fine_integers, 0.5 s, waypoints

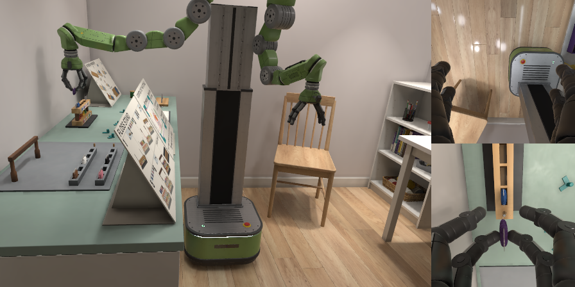R 48 -789 202, -13 0 -99, -2 100 0, 40, tips 18 -28 147, 18 28 147, -18 12 148, -18 -11 147. L 351 294 138, 0 0 -100, 0 -100 0, 126, tips 18 74 147, 18 -74 147, -18 -74 147, -18 74 147. Base. Camera 1704 -319 502, -93 14 -33, 13 99 6
4818,-78936,20152,265,-30143,49,4042,1844,-2827,14673,1842,2815,14653,-1842,1234,14756,-1842,-1122,14692,35107,29376,13793,-31394,11,3,12610,1842,7401,14657,1842,-7409,14653,-1842,-7409,14653,-1842,7408,14653,0,0,0

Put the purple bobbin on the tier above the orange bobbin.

5079,-78947,20125,265,-30110,47,4019,1844,-2889,14671,1842,2796,14653,-1842,-165,14192,-1842,333,14090,35352,29358,13709,-31392,11,32,12610,1842,7402,14656,1842,-7410,14652,-1842,-7410,14652,-1842,7410,14652,-3458,-2,2
